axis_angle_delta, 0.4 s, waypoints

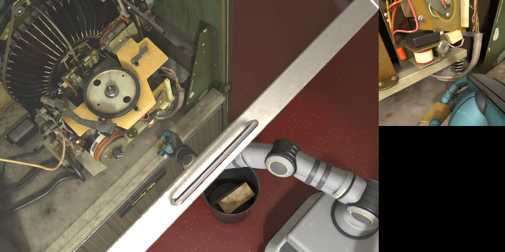R 708 221 659, 62 46 -64, 54 -84 -8, 17, tips 14 17 91, 15 57 91, 6 37 57. Camera 95 551 2310, 32 -25 -91, -72 -69 -7

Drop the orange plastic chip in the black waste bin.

position: -10.5 -0.1 0.0; rotation: -0.63 0.56 0.54 7.6; gripper: 1.5; thumb: 0.0 0.2 -0.1; index: 0.0 -0.2 -0.1; middle: 0.0 0.0 -0.1
